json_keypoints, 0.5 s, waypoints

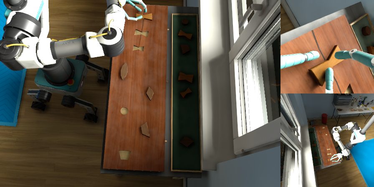R 480 288 49, 66 16 -73, 56 -76 34, 32, tips 0 -24 199, 20 11 199, -15 13 198. Base. Camera 660 -573 1377, -6 30 -95, 98 22 0
{"arm": {"points": [399.8, 269.4, 137.1, 465.0, 308.1, 40.5, 494.1, 268.7, 58.4], "thumb": [0.0, -24.2, 199.4], "index": [20.0, 11.5, 198.9], "middle": [-15.0, 13.5, 197.7]}, "base": [0.0, 0.0, 0.000]}

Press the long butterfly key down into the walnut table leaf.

{"arm": {"points": [414.2, 268.0, 166.2, 467.8, 320.4, 63.6, 516.7, 259.2, 91.7], "thumb": [0.0, -34.0, 199.4], "index": [29.7, 17.0, 199.2], "middle": [-43.3, 18.5, 200.9]}, "base": [0.0, 0.1, 0.000]}
